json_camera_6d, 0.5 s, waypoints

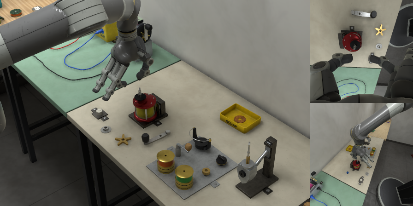R -78 -72 1753, 5 80 60, -79 40 -47, 44, tips 0 -35 158, 30 123 158, 0 33 160, -30 123 159. Camera 1159, -4 -80 -60
{"arm": {"position": [-0.078, -0.072, 1.753], "rotation": [0.613, 0.450, -0.649, -0.788, 0.398, -0.469], "gripper": 0.044, "thumb": [0.000, -0.035, 0.158], "index": [0.030, 0.123, 0.158], "middle": [0.000, 0.033, 0.160], "ring": [-0.030, 0.123, 0.159]}}

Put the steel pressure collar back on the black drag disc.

{"arm": {"position": [-0.174, 0.057, 1.796], "rotation": [0.614, 0.450, -0.649, -0.788, 0.392, -0.474], "gripper": 0.044, "thumb": [0.000, -0.035, 0.158], "index": [0.030, 0.125, 0.157], "middle": [0.000, 0.033, 0.160], "ring": [-0.030, 0.125, 0.157]}}
